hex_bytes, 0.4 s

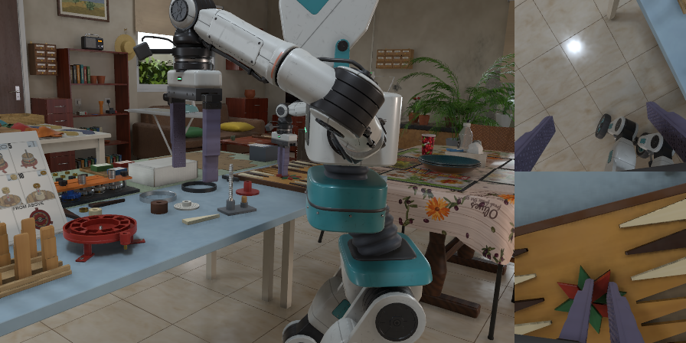R 118 385 1913, 0 100 0, -50 0 87, 19. L -108 155 796, 0 100 0, -51 0 86, 128. Base. Camera 427, 1 20 98, 100 -3 0

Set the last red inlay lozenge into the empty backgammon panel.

8007FE833800800800BB0800800800800800800000800800800
